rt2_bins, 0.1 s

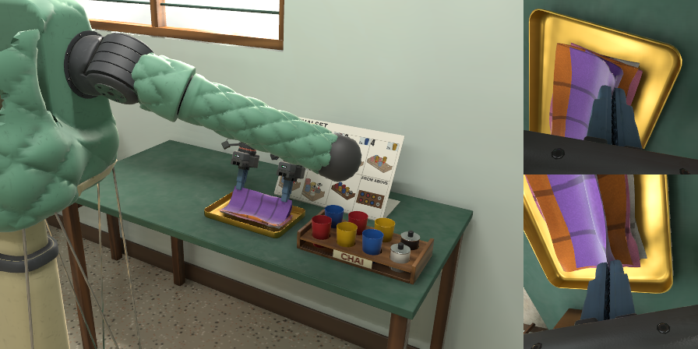R 637 -411 852, -36 3 -93, 93 -7 -36, 2. L 651 -229 852, -36 3 -93, 93 -8 -36, 2. Base. Camera -855 -1087 1626, 82 42 -39, 46 -89 1

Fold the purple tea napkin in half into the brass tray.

0 128 128 135 127 120 128 245 128 128 135 128 119 128 246 128 128 128
